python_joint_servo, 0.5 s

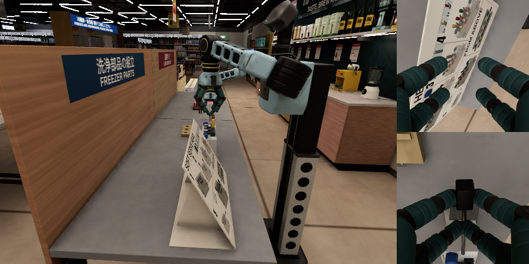R joints 93 91 -106 118 -78 70 22, 371 -324 988, 0 33 -94, -100 -2 -1, 10, tips 19 -11 130, 19 15 131, -19 4 130, -19 -5 130. L joints 113 72 -91 121 -73 104 -112, 381 277 1171, 0 0 -100, -96 -30 0, 29, tips 18 22 131, 19 -23 131, -19 -22 131, -19 22 131. Torso joints 777. Base. Camera 387 1110 1375, 4 -94 -34, -100 -5 2
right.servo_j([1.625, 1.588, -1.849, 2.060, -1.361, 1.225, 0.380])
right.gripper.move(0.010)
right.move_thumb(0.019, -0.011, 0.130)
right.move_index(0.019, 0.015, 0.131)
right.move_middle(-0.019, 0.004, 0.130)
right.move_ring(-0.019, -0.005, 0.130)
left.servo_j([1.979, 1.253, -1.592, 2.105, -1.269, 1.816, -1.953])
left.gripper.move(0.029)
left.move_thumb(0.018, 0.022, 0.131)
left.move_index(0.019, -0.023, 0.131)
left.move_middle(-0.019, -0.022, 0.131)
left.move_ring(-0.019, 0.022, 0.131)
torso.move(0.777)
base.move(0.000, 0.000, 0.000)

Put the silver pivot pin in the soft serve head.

right.servo_j([1.594, 1.548, -1.834, 2.195, -1.400, 1.171, 0.556])
right.gripper.move(0.000)
right.move_thumb(0.019, 0.016, 0.114)
right.move_index(0.019, -0.027, 0.100)
right.move_middle(-0.019, -0.033, 0.098)
right.move_ring(-0.019, 0.032, 0.099)
left.servo_j([1.980, 1.255, -1.592, 2.108, -1.269, 1.816, -1.952])
left.move_index(0.019, -0.023, 0.132)
left.move_ring(-0.019, 0.023, 0.131)
